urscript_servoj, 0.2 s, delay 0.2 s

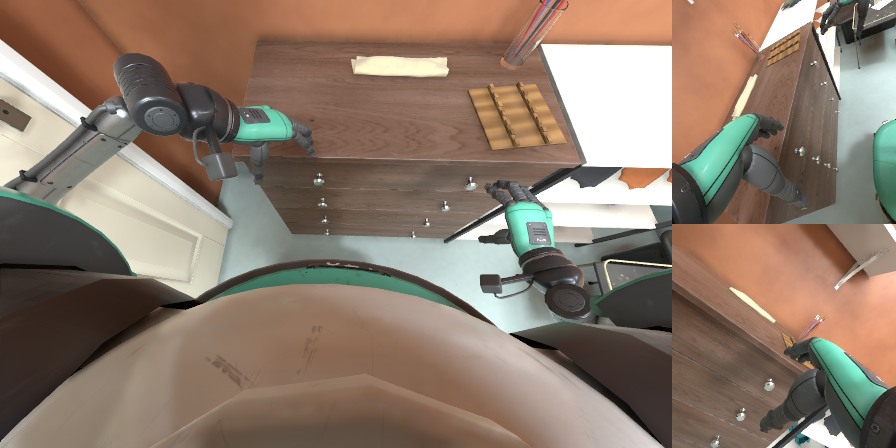R joints 24 99 -90 139 -63 -58 132, 309 -304 184, 52 2 -85, 85 5 52, 96, tips 15 -12 123, 21 104 125, 4 106 126, -12 106 121, -28 105 102. L joints 10 60 -19 143 58 -69 5, 337 134 268, 0 0 -100, -65 76 0, 96, tips 15 12 123, 21 -106 124, 4 -106 125, -13 -107 122, -28 -104 102. Torso joints 284. Base. Head 6 66. Camera 93 6 642, 33 4 -94, 10 -100 -1
servoj([0.4231, 1.7297, -1.5717, 2.4200, -1.1060, -1.0077, 2.3089]) # right
rq_move(0) # right
set_thumb([0.015, -0.012, 0.123]) # right
set_index([0.021, 0.104, 0.125]) # right
set_middle([0.004, 0.106, 0.126]) # right
set_ring([-0.012, 0.106, 0.121]) # right
set_little([-0.028, 0.105, 0.102]) # right
servoj([0.1711, 1.0440, -0.3234, 2.4879, 1.0165, -1.2130, 0.0948]) # left
rq_move(0) # left
set_thumb([0.015, 0.012, 0.123]) # left
set_index([0.021, -0.106, 0.124]) # left
set_middle([0.004, -0.106, 0.125]) # left
set_ring([-0.013, -0.107, 0.122]) # left
set_little([-0.028, -0.104, 0.102]) # left
set_torso([0.284])
set_base([0.000, 0.000, 0.0000])
set_head([0.0988, 1.1492])

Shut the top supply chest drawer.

halt
